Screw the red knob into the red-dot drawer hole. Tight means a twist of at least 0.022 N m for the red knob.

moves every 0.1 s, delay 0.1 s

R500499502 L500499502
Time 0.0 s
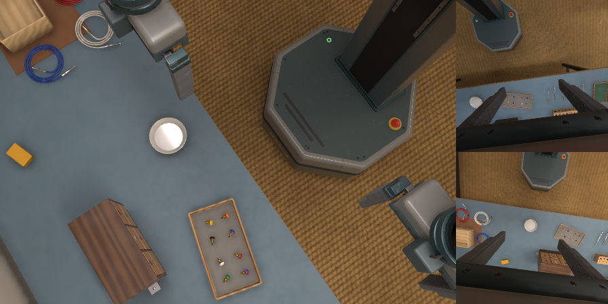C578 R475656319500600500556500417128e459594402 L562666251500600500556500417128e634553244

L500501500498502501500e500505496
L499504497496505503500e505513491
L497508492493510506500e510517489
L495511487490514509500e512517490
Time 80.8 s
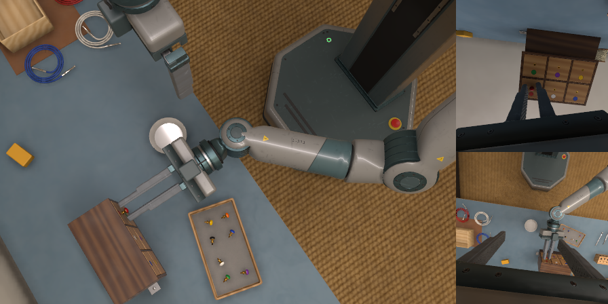C578 R475656319500600500556500417128e460594402 L449720266417500445549545426020e589711291

L501499501550500535500
L502499500541500529500
L502500501526500519500
L501499500513500509500
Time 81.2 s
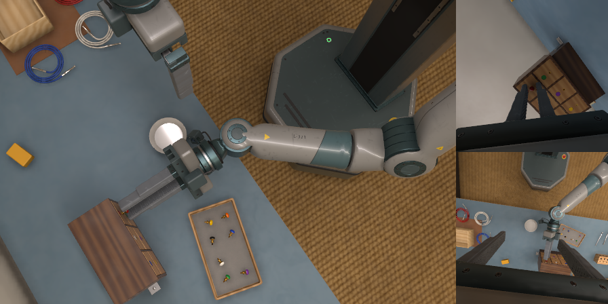C578 R475656319500600500556500417128e459594402 L449720266417500445524590464020e590713298

hold
L501498500
hold
hold
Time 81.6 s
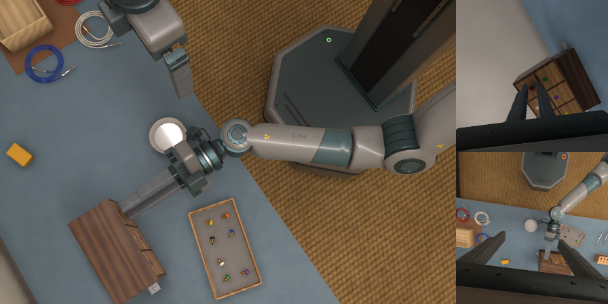C578 R475656319500600500556500417128e459594402 L449720266417500445523591466020e590714298

L501499500494500496480
L501499500486500491500e497496491
L501499500473500481500
L501499500461500473500
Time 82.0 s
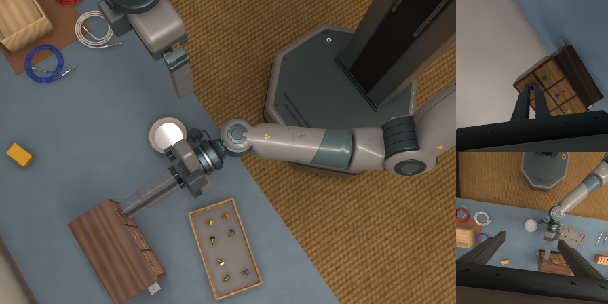C578 R475656319500600500556500417128e459594402 L449720266417500445534578448010e590713296

L501499500451500467500e494489477
L501499500446500463500
L501499500444500461500
L501499500443500461500e491485476
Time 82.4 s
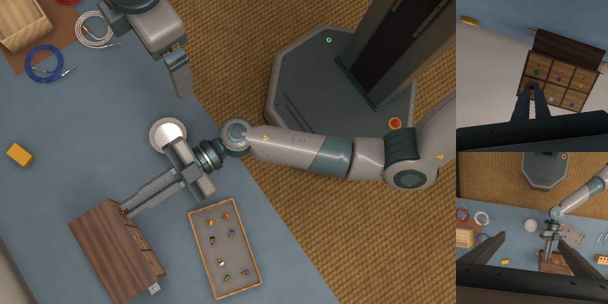C578 R475656319500600500556500417128e460594402 L449720266417501444555513418010e589710289

L501499500442501461500
L501499500442501460500
L501499500442500460500e489482478
L501499500442500461500
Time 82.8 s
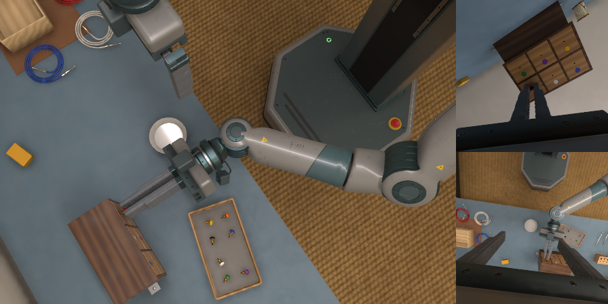C578 R475656319500600500556500417128e459594402 L449720266417501445545444431010e586704281

L501499500442500461500
L501499500442500460500e486480481
L501499500442500460500
L501499500442500460500
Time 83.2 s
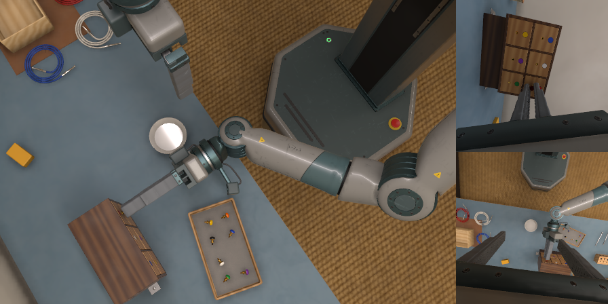C578 R475656319500600500556500417128e459594402 L449720266417500444507401489010e582698274

L501499500442500461500e485479484
L501499500442500461500
L501499500443500461500
L501499500443500460500e483476487
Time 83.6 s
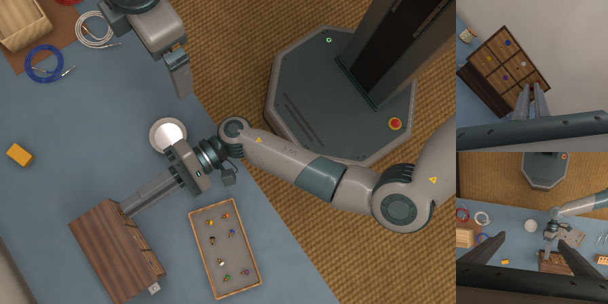C578 R475656319500600500556500417128e460594402 L449720266417500444460430559010e577691269

L501499500443500460500
L501499500442501460500
L501499500442501460500e481475491
L501498500442500460500
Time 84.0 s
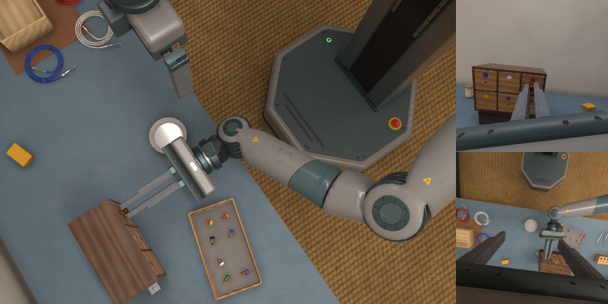C578 R475656319500600500556500417128e459594402 L449720266417500444445496583010e571683265

L501498500442500461500
L501499500442500461500e478473496
L501499500443501460500
L501499500444500461500
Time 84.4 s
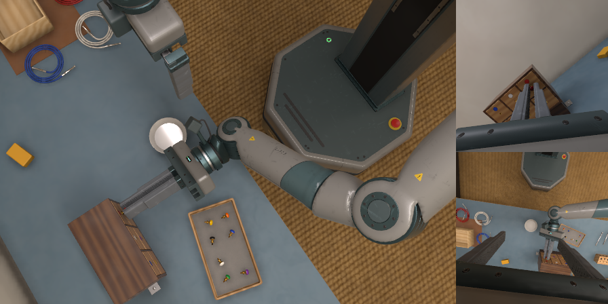C578 R475656319500600500556500417128e459594402 L449720266417499445461571558010e564674263

L501499500450500465500
L501499500458500471500
L501499500474500481500
L501499500487500491500
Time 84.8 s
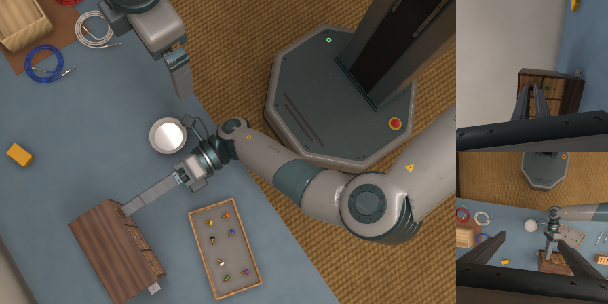C578 R475656319500600500556500417128e459594402 L449720266417500445493599510010e559667263

hold
hold
hold
L501499500507500504510e499501501
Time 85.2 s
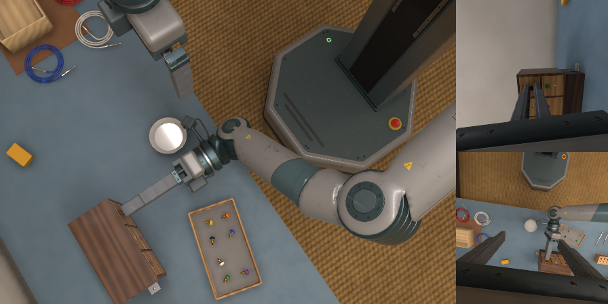C578 R475656319500600500556500417128e460594402 L449720266417500445494600508010e558667263

L501499500515500510500
L501499500528500519500
L501498501539500527500
L501498501548500533500
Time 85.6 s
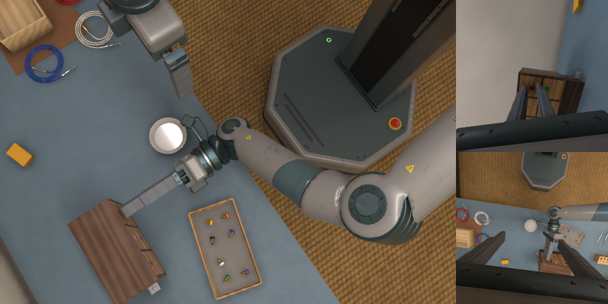C578 R475656319500600500556500417128e460594402 L449720266417500445477591535020e561670263

L502498500553500537500e519525503
L502499500556500539500
L501499500557500540500
L501499500557500540500e518525508
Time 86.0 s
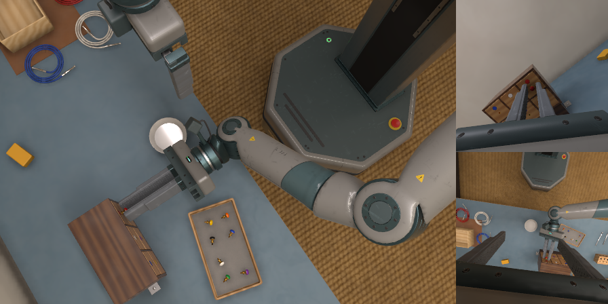C578 R475656319500600500556500417128e459594402 L449720266417501445446524581020e568679264

L501499501557500540500
L501498501557500540500
L502499501557500540500e515523512
L502499500557500540500
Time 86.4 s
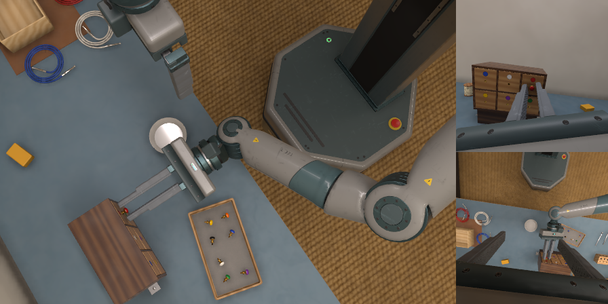C578 R475656319500600500556500417128e459594402 L449720266417501444451453573020e575687267

L501499500557500540500
L501499500558500540500e512521516
L501499501558500540500
L501498501558499540500
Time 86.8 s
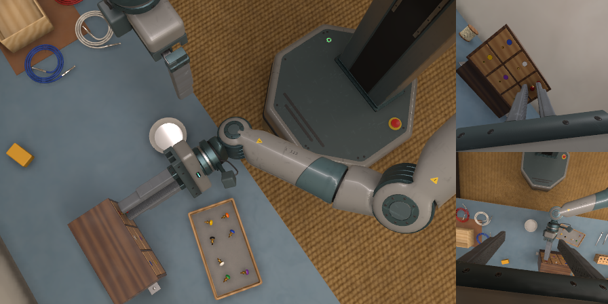C578 R475656319500600500556500417128e459594402 L449720266417501445486403520020e580695271

L501499501557499540500e510519518
L502499500557500540500
L502499500557500540500
L501499501558500540500e509517521
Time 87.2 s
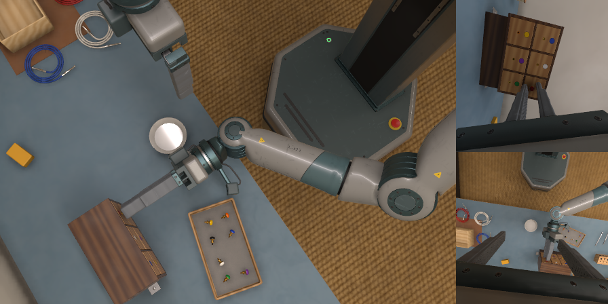C578 R475656319500600500556500417128e459594402 L449720266417501445535423447020e584702277

L501498501558500540500
L501499500558500540500e506514521
L501499500557500540500
L501499501557500540500e504513523
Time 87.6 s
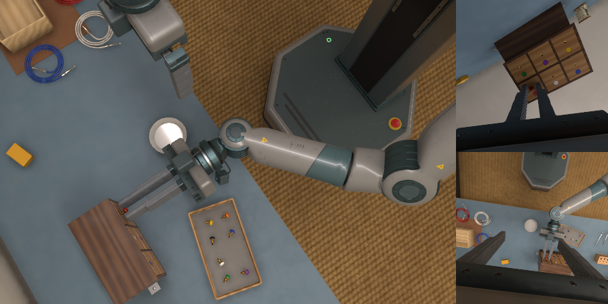C578 R475656319500600500556500417128e460594402 L449720266416500445554485417020e587707285

L502499501558500540500
L502498501558500540500e503511524
L502498500557500539500
L501499500550500535500
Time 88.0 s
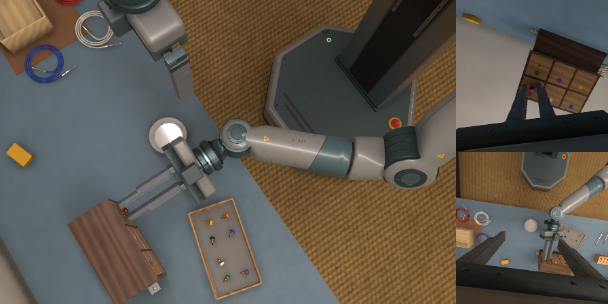C578 R475656319500600500556500417128e459594402 L449720266416500445543563435020e590712293

L501499500541500528500e499507517
L501499501526500518500
L501499500513500509500
hold
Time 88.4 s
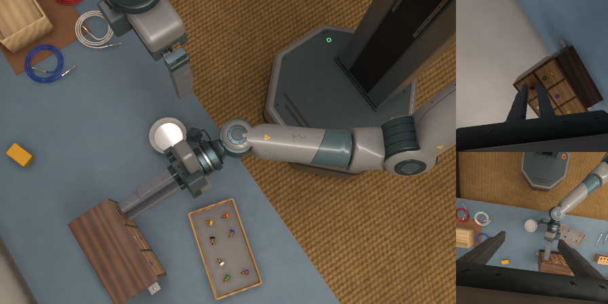C578 R475656319500600500556500417128e459594402 L449720266416500445523591465020e590714298

hold
hold
L502498500494500496480
L501498500486500490500
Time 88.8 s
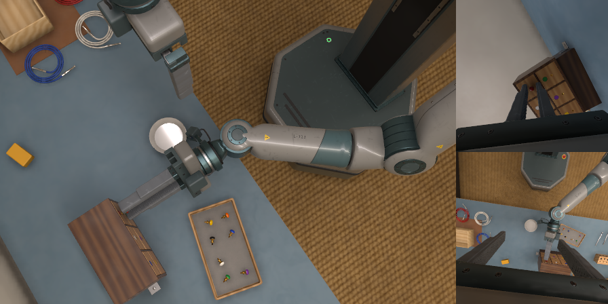C578 R475656319500600500556500417128e459594402 L449720266416500445523590464011e590714298

L501499500472500481500
L501499500461500474500e495491482
L501499500451500467500
L501499500448500465500e493487476
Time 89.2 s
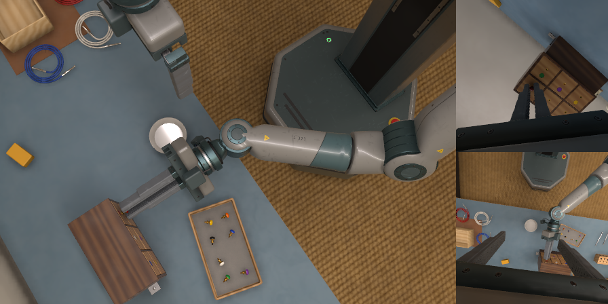C578 R475656319500600500556500417128e459594402 L449720266416500445544560433010e589711293

L501499500456500470500
L501499500467500478500
L501499500476500484500
L501499500480500486500
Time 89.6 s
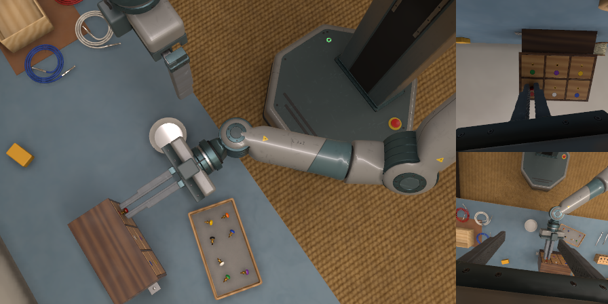C578 R475656319500600500556500417128e459594402 L449720266417500445555509417010e588709288

L501499500481500487500
L501499500479500486500e495493489
L501499500468500479500
L501499500456500470500
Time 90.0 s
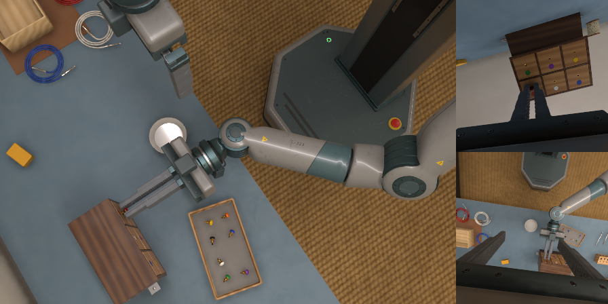C578 R475656319500600500556500417128e459594402 L449720266417500445554477419010e587707284

L501499500447500464500e490483480
L501499500444500461500
L501499500443500460500
L501499500442500460500e487481480
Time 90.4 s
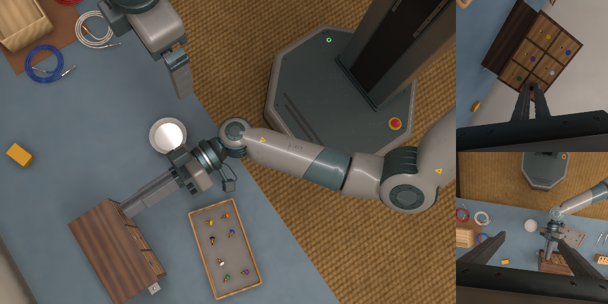C578 R475656319500600500556500417128e459594402 L449720266417500444529415456010e584701278

L501499500442500460500
L501499500442500461500
L501499500443500461500e485478484
L501499500443501460500
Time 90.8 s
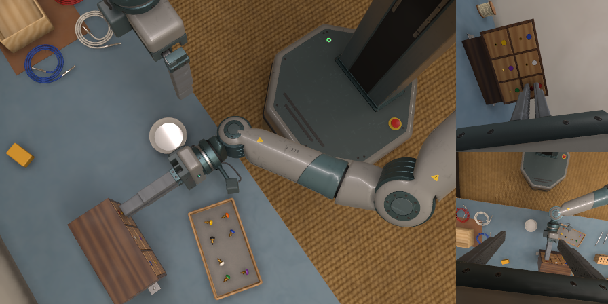C578 R475656319500600500556500417128e460594402 L449720266417500444479407531010e580695272

L502499500442500460500
L502499500442500460500e483477487
L501499501442500461500
L501499501443500460500
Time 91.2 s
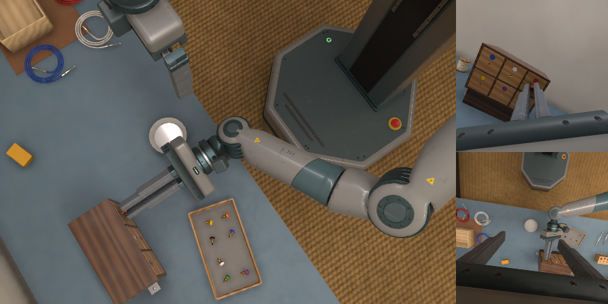C578 R475656319500600500556500417128e459594402 L449720266417500444450456575010e574687267

L501499501442500460500e481475491
L502499501442500460500
L502499500442501460500
L502499500443500460500e478473496
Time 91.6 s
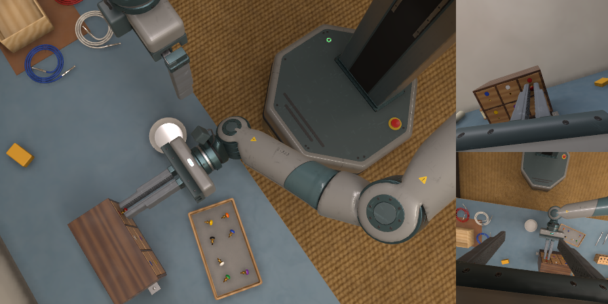C578 R475656319500600500556500417128e460594402 L449720266417499444448537577010e568679264

L502499500443500460500
L502499500444500461500
L502499500450500465500
L502499500459500472500
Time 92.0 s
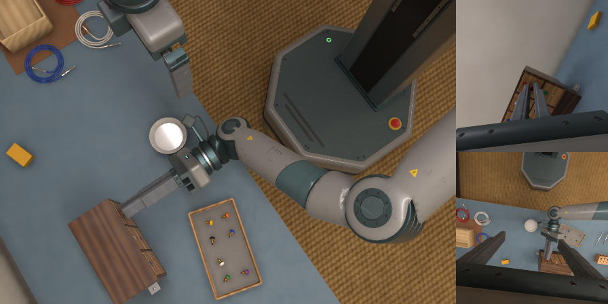C578 R475656319500600500556500417128e459594402 L449720266417500445483595525010e561670263

L502499500473500482500
hold
hold
hold
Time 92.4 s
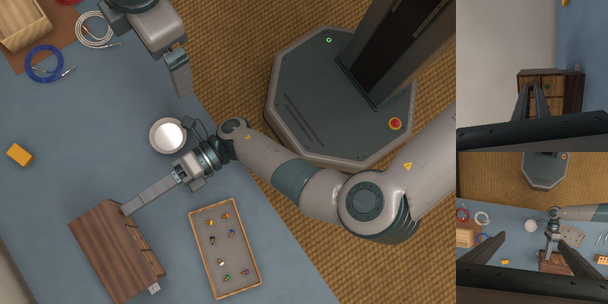C578 R475656319500600500556500417128e459594402 L449720266417499445494600508010e558667263

hold
L501499500500500500500
hold
hold
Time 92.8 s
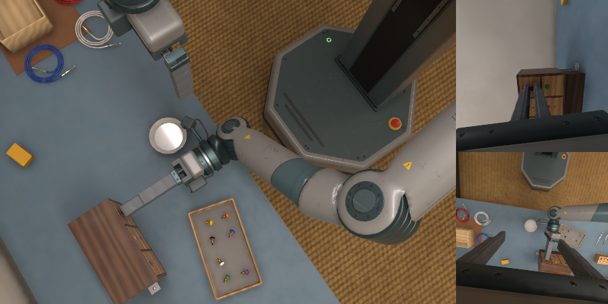C578 R475656319500600500556500417128e459594402 L449720266416499445495600507010e558667264

hold
L501499500508500505510
L502499500516500510500
L501498500529500519500
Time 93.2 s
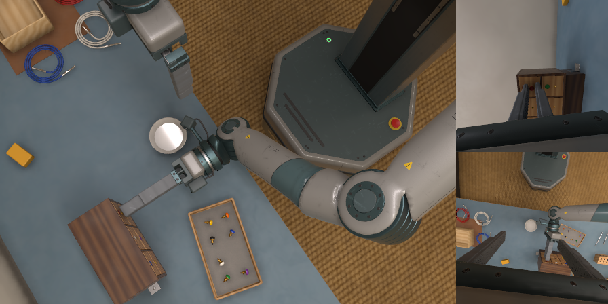C578 R475656319500600500556500417128e459594402 L449720266417500445488598518020e559668263

L501497501539500527500
L501498501548500534500e517523503
L501498500553500537500
L501498500556500539500
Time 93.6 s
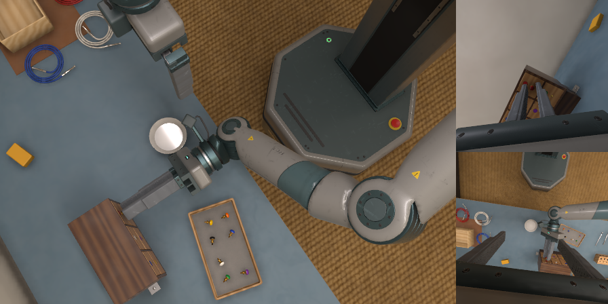C578 R475656319500600500556500417128e459594402 L449720266417500445460569560020e565675263

L501499500557500540500
L502499500557500540500e517525509
L501499500556500540500
L501498500556500540500
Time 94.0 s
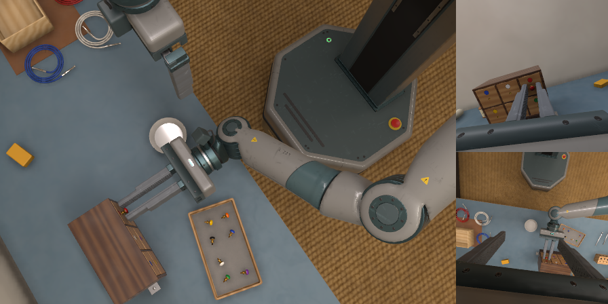C578 R475656319500600500556500417128e459594402 L449720266417500444445484582020e572684265

L501499501557500540500e515523512
L502499501557500540500
L501499501557500540500
L501499501557500539500e512520515
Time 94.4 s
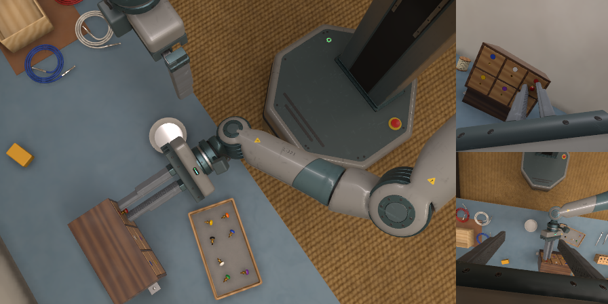C578 R475656319500600500556500417128e459594402 L449720266417500444469416545020e578692270

L501499501557500539500
L502499500557500540500
L502499500557500540500e510518518
L502499500557500540500
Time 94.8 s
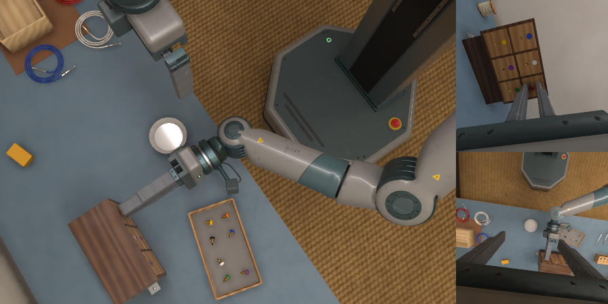C578 R475656319500600500556500417128e459594402 L449720266417501445507401488020e583699275

L501498500557500539500
L501499501557500539500e507516520
L501498501557500539500
L501499501557500540500
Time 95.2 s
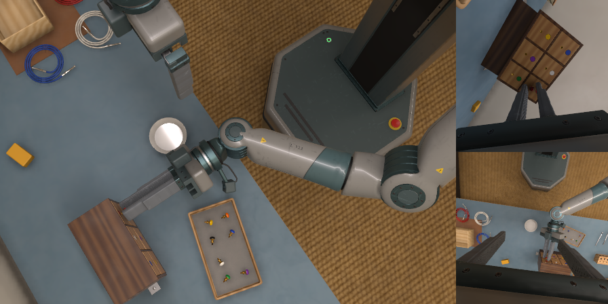C578 R475656319500600500556500417128e459594402 L449720266417501445545443431020e586704281

L501499501557500540500e505514522
L501499501557499539500
L502499500557500539500
L501499501557500539500e502511524
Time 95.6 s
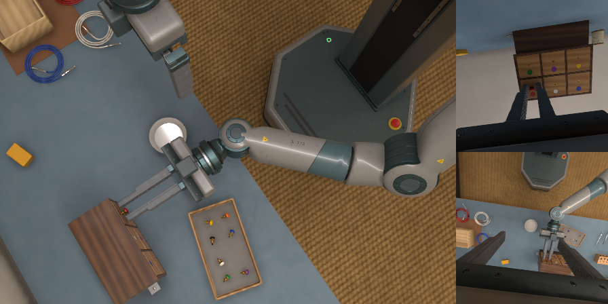C578 R475656319500600500556500417128e459594402 L449720266416501445552532421020e589710290

L502499500556500539500
L501498500550500535500
L502499500541499529500e499506517
L501499500526500518500
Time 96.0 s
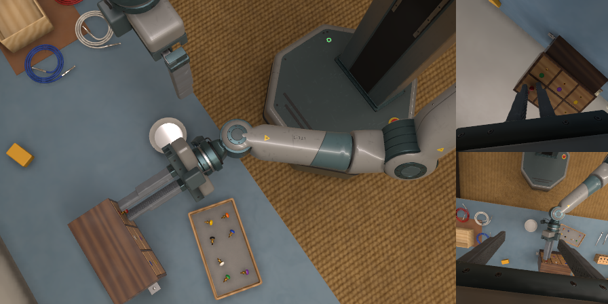C578 R475656319500600500556500417128e459594402 L449720266417500445529585456020e590713297

L501499500513500509500
hold
hold
hold
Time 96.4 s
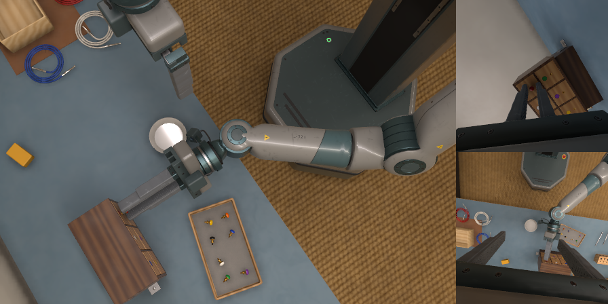C578 R475656319500600500556500417128e459594402 L449720266416500445525589462020e590713298

L501499501493500496495
L501499501485500490500
L501499500473500481495
L501498500462500474500
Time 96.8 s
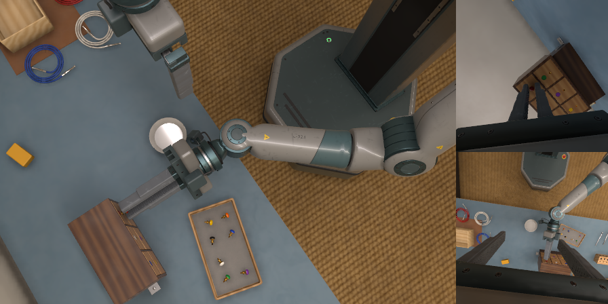C578 R475656319500600500556500417128e459594402 L449720266416500445534579449011e590713297

L501499500453500468497e495490478
L501499500447500464500
L501499500445500462497
L501498500444500462500e492485476
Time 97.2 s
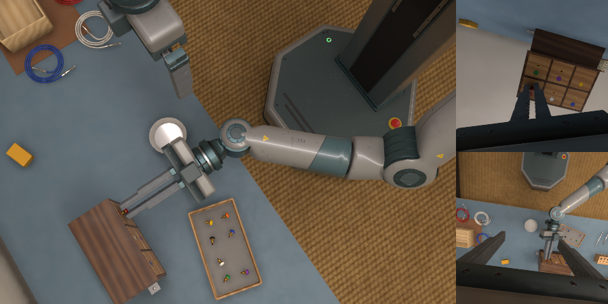C578 R475656319500600500556500417128e459594402 L449720266417501445554520418011e589710289

L501498500444500462500
L501498500443500462500
L501498500443500461500e489483478
L501498500444500461500
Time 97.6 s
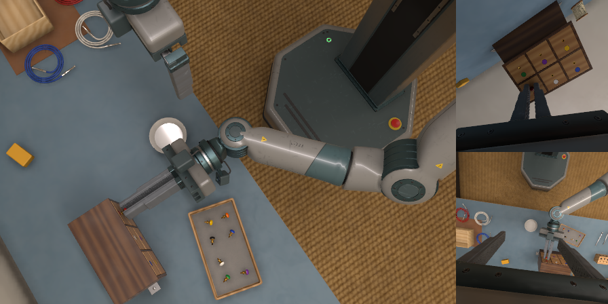C578 R475656319500600500556500417128e459594402 L449720266417500444545443432011e586705282

L501499500444500461500
L501499500444501462500e488481481
L501499500443501462500
L501499500443501462500
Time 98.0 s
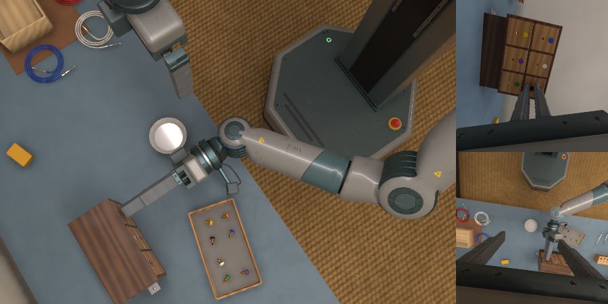C578 R475656319500600500556500417128e459594402 L449720266417500445508401487011e582699275

L501499500444500461500e485480484
L501499500444500461500
L501499500444500461500
L501499500443500462500e483478487
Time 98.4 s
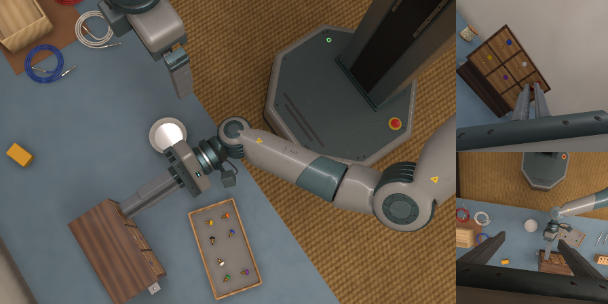C578 R475656319500600500556500417128e459594402 L449720266417500444461428557011e578692270

L501499500443500462500
L501499500445500462500
L501499500451500466500e484479492
L501499500458500471500
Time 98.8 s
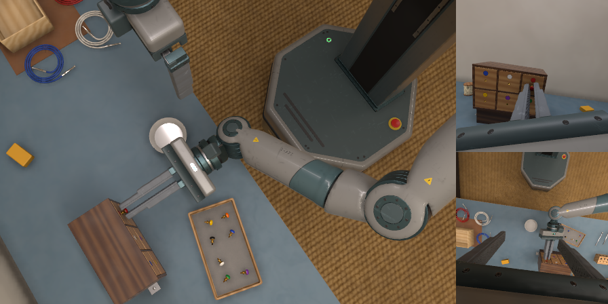C578 R475656319500600500556500417128e460594402 L449720266417500444444496583011e572685266

L501499500466500477500
L501499500472500481500
L501499500475500482500
L501499500476500483500
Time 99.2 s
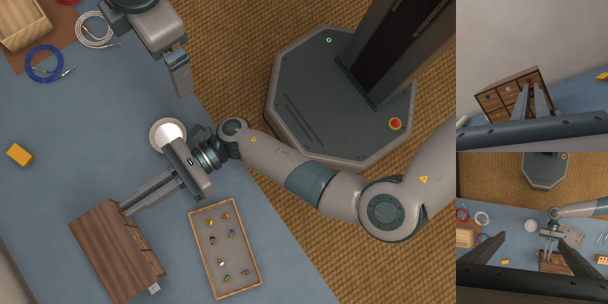C578 R475656319500600500556500417128e459594402 L449720266417500444447533578011e569680264

L501498500476500483500e489487497
L501498500478500485500
L501498500484500489500
hold
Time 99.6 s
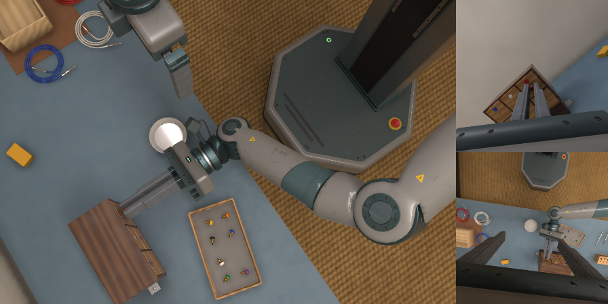C578 R475656319500600500556500417128e460594402 L449720266417500444456561566011e566677263

hold
hold
hold
L501498500500500500540
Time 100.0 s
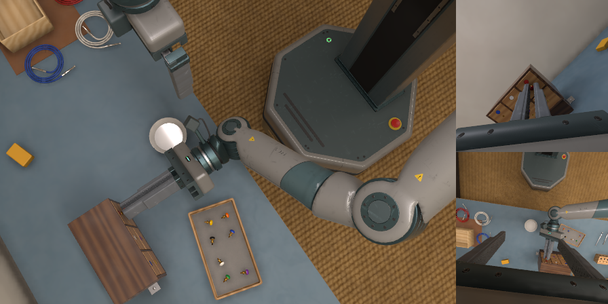C578 R475656319500600500556500417128e459594402 L449720266417500445457563565012e566676263

L501498500500500500540
L501498501500500500540
L501499501500500500529
hold
